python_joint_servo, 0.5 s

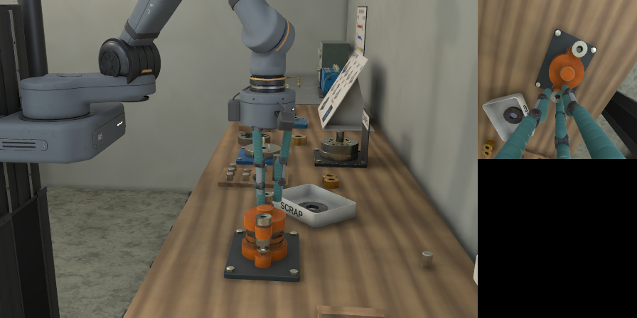R joints -24 54 31 110 -12 45 162, 509 -116 954, 0 0 -100, -41 -91 0, 27. Torso joints 803. Base. Camera 549 -1053 1295, -9 96 -28, 100 10 0
arm.servo_j([-0.410, 0.939, 0.544, 1.915, -0.205, 0.789, 2.829])
arm.gripper.move(0.027)
torso.move(0.803)
base.move(0.000, 0.000, 0.000)

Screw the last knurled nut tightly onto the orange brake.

arm.servo_j([-0.315, 0.820, 0.522, 1.973, -0.192, 0.749, 2.061])
arm.gripper.move(0.042)
